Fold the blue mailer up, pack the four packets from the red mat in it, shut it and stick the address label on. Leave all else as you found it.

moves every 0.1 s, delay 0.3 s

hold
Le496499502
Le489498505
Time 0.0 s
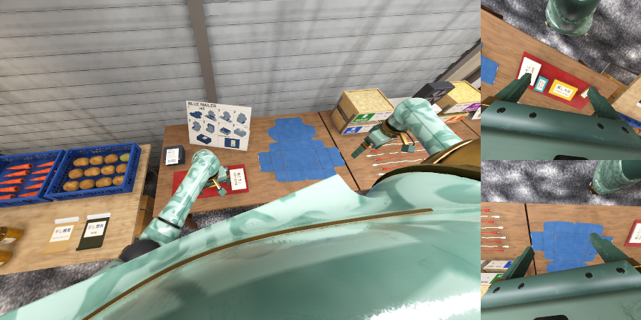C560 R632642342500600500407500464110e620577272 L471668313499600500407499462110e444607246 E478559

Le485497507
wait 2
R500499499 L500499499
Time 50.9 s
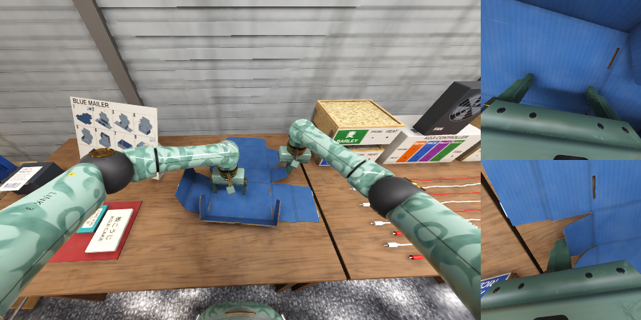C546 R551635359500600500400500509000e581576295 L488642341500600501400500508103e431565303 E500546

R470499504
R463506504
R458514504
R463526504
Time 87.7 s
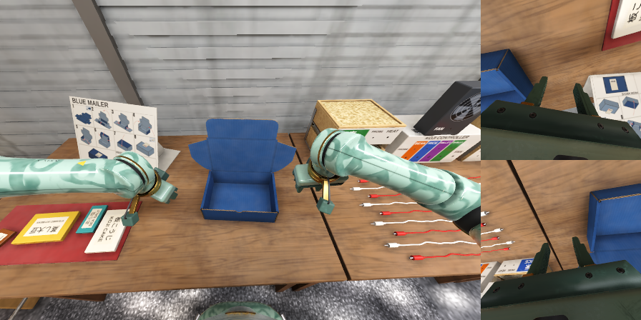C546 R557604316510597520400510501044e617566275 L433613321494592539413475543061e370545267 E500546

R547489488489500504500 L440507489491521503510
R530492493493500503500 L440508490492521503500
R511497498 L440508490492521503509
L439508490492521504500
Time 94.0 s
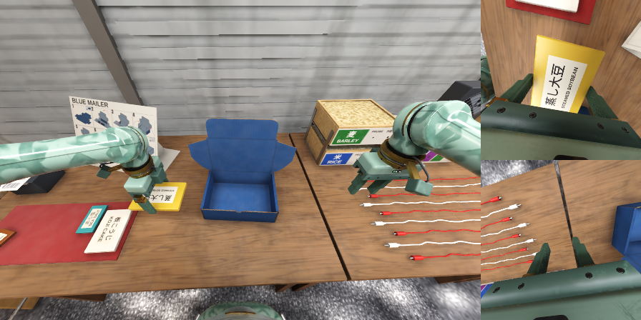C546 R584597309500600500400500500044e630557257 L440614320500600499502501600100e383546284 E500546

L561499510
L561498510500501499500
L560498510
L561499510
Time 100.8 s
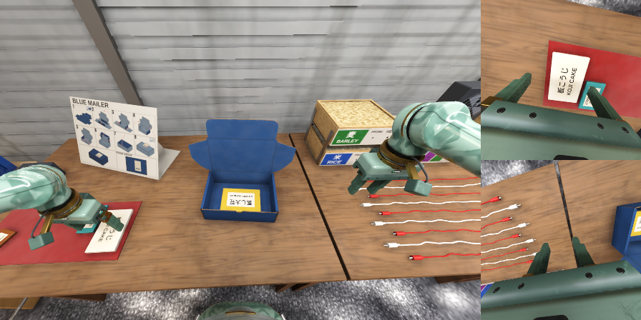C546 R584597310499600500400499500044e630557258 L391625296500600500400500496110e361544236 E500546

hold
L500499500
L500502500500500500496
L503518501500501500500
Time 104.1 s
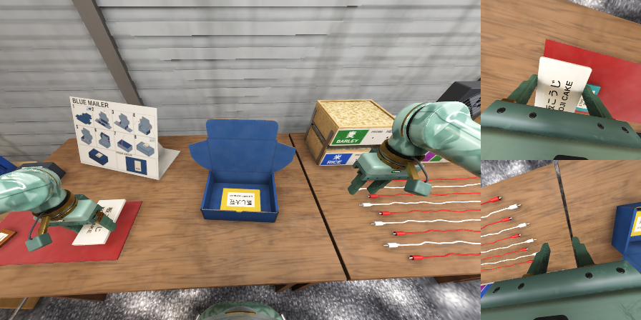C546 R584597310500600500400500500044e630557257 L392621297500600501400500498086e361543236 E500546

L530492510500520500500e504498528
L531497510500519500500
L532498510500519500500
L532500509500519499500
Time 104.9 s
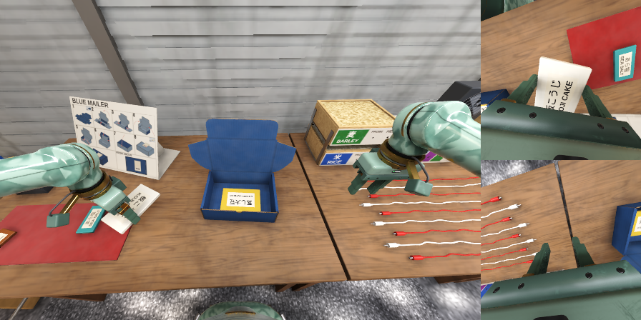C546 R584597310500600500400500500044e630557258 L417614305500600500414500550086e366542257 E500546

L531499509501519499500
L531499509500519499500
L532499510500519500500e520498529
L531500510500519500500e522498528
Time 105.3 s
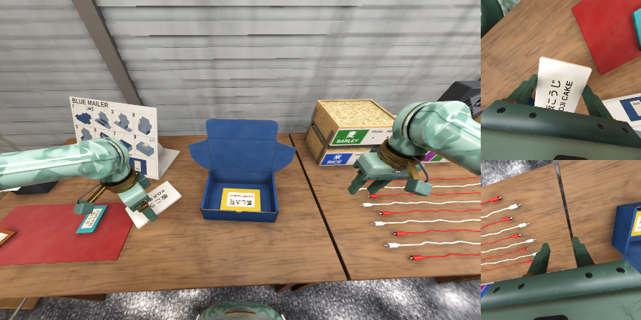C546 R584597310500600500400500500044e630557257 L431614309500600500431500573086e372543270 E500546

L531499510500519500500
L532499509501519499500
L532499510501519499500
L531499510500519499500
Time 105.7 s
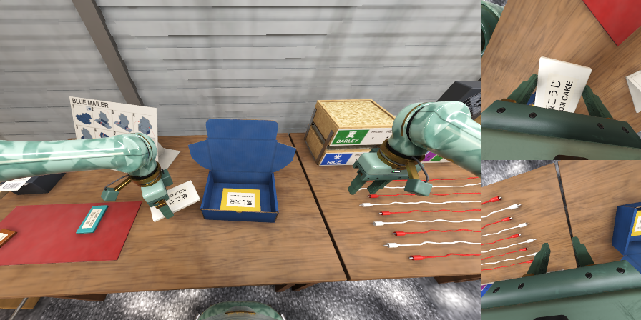C546 R584597310500600500400500500044e630557257 L444615314500600499455500589086e382543283 E500546

L531499510500519500500
L532500510501519500500
L532500509501518499500
L531499509500514499500
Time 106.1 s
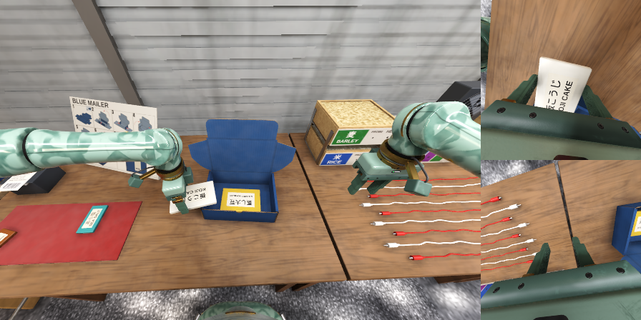C546 R584597310500600500400500500044e630557257 L458615318500600499482501598086e393544292 E500546

L531499510500509500500
L532499510501504500500
L532499510
L531499510
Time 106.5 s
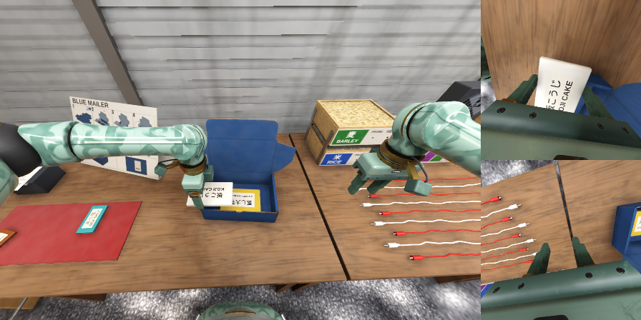C546 R584597310500600500400500500044e630557258 L472615323500600499503501600086e405546299 E500546

L531499510
L531499509
L530499509
L519499505
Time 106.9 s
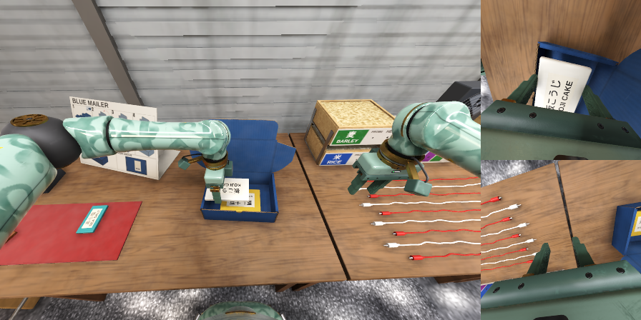C546 R584597310500600500400500500044e630557257 L486615327500600500504500600086e419546304 E500546

hold
hold
L499499500
L500502500
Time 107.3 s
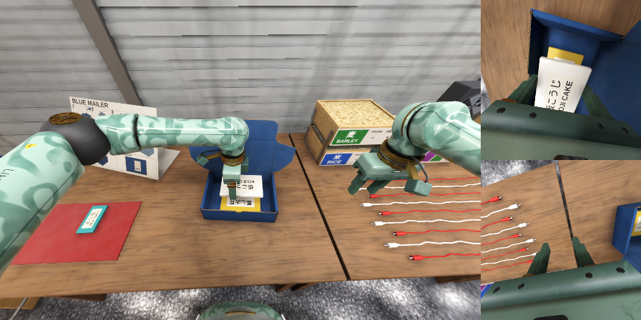C546 R584597310499600500400499500044e630557257 L494615329500600500504500600086e427547306 E500546

L500516501
L500532502
L500540502
L500539500500501499500
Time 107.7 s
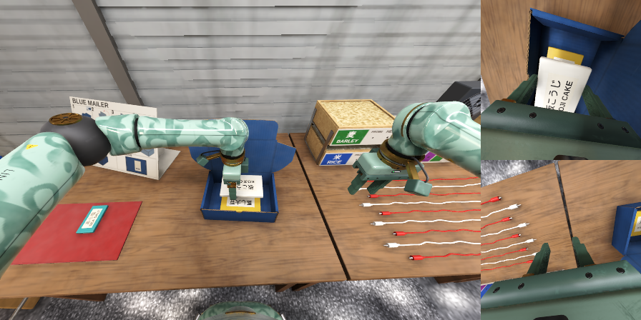C546 R584597310499600500400499500044e630557258 L494617330500600500504500600086e427549306 E500546

L500531499
L500521499
L500513499
L500508500
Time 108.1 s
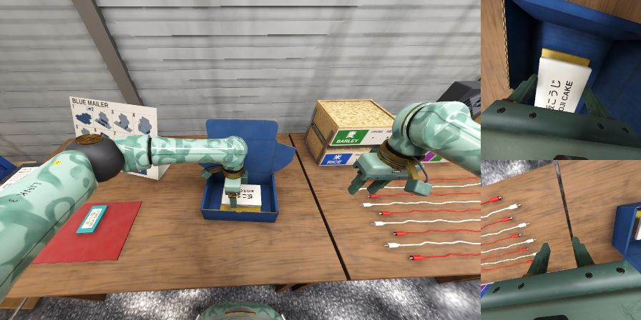C546 R584597310499600500400499500044e630557257 L494633330501600499505501600086e429559304 E500546

L499504500
L499501500500500500518
hold
hold
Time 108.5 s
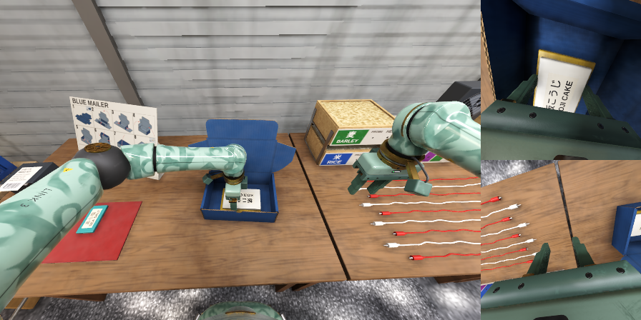C546 R584597310499600500400499500044e630557257 L494638330501600500505500600086e430562304 E500546

hold
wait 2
L503482499
L506465498
L508458497
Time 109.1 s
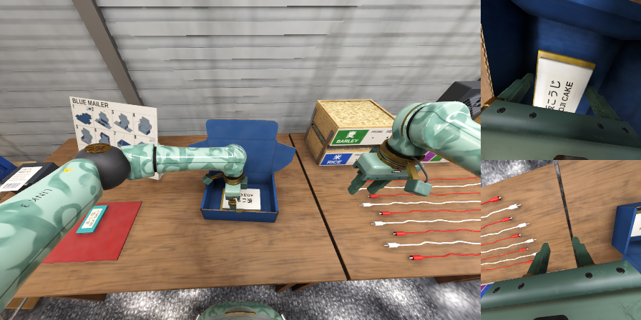C546 R584597310499600500400499500044e630557257 L494638330501600499505500600104e430562304 E500546

L507459496
L500460496
L489464496
L475477495
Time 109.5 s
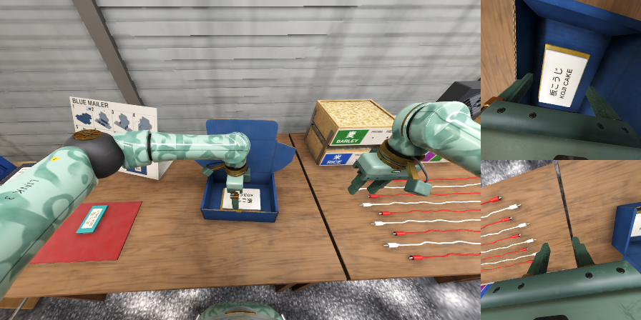C546 R584597310499600500400499500044e630557258 L497622329501600500505500600104e430552306 E500546

L463490494
L458497494
L457499495500499501497
L457500495500493501500
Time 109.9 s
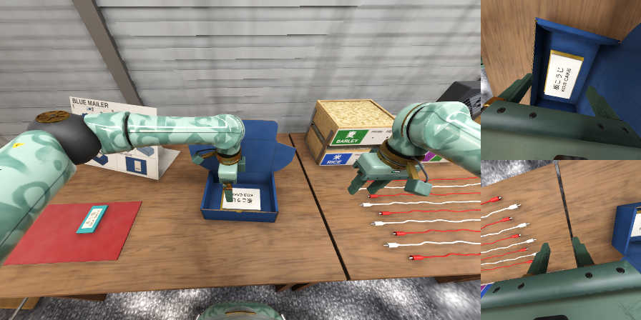C546 R584597310499600500400499500044e630557257 L487612327501600500505500600104e419545305 E500546

L457500494499486500497
L458500494499482500500
L458500494500481501497
L458500495500481501500
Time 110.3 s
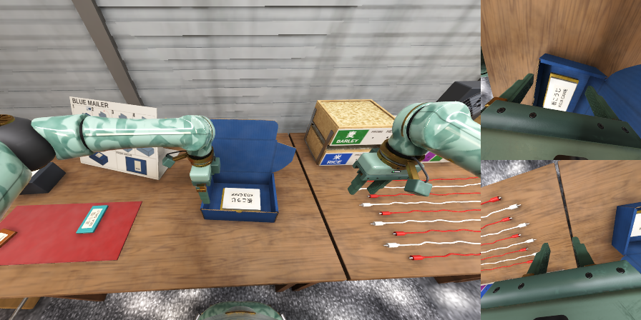C546 R584597310499600500400499500044e630557257 L469611325501600500495500600099e403544298 E500546

L458500495500482500500
L458500495499481500500
L458499494499481501496
L458500494500481501500
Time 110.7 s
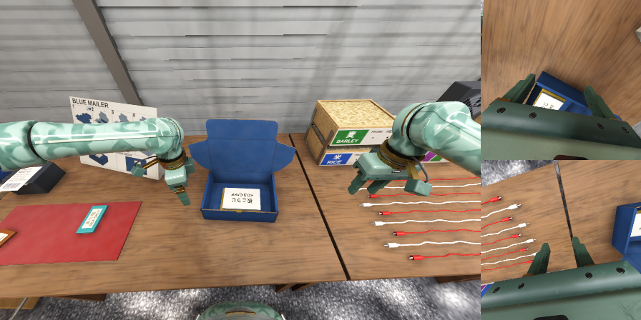C546 R584597310499600500400499500044e630557257 L451611323501600501467500594096e388543289 E500546

L459501494500481500496
L458503494500481500500
L458504494500482501497
L459507494499482501500
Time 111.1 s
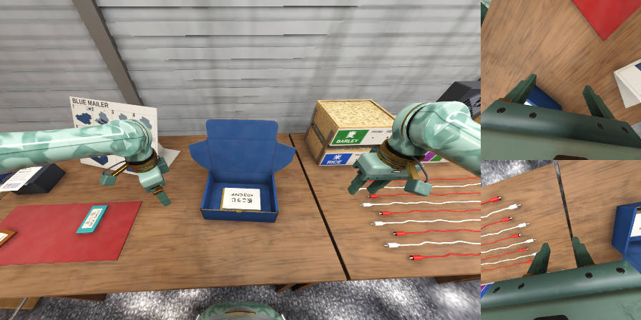C546 R584597310499600500400499500044e630557257 L433612321501600500442500581088e377542277 E500546

L459508494499481500500
L459509494500481500500
L459509494501481501496
L460509494500481501500
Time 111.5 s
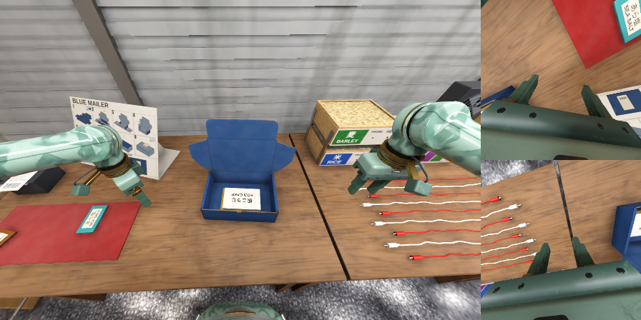C546 R584597310499600500400499500044e630557257 L415614318501600500421501562085e369543265 E500546

L460509494500482500496
L459509494500482500500
L459509493500481501500
L460509494500481501500
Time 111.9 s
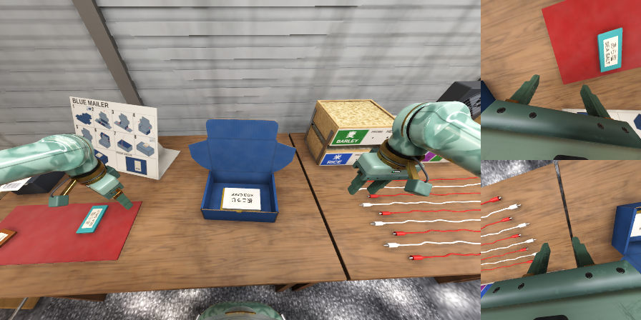C546 R584597310499600500400499500044e630557257 L397619316501600500407500538077e365544254 E500546

L460509494500481500500
L459509494500481500500
L462508494500483501500
L476505496500489501500
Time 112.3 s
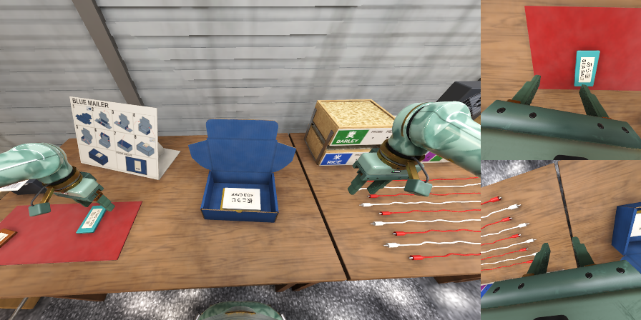C546 R584597310499600500400499500044e630557257 L380623313500600500401500510077e363544247 E500546

hold
hold
hold
L500500499
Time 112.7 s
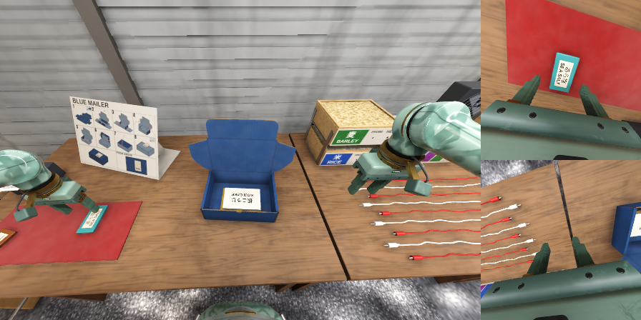C546 R584597310499600500400499500044e630557258 L369625312500600500400500493077e362544244 E500546

hold
L499510499500500500493
L498528499
L498535499
L499529499e503504512
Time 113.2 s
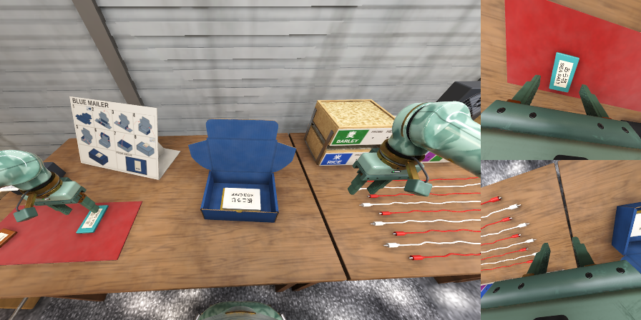C546 R584597310499600500400499500044e630557258 L369625312500600500400500493077e362545245 E500546

L500519499
L500510500
L500505499
L500502500
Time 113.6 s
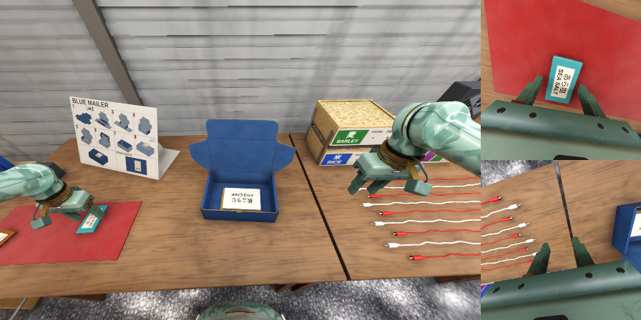C546 R584597310499600500400499500044e630557257 L368638311500600500400500493070e364547249 E500546

hold
hold
L500499499500500500483
L500500499
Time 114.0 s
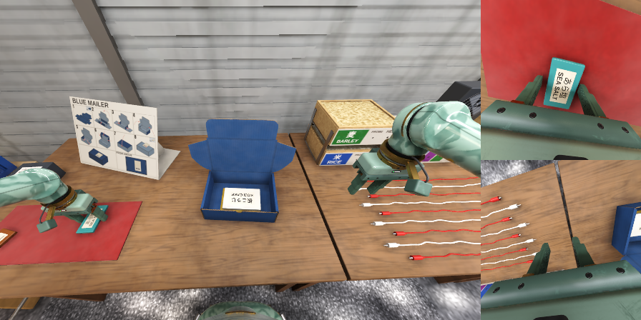C546 R584597310500600500400500500044e630557258 L369641311500600500400500493070e364547250 E500546

hold
hold
hold
L500500500500500500496
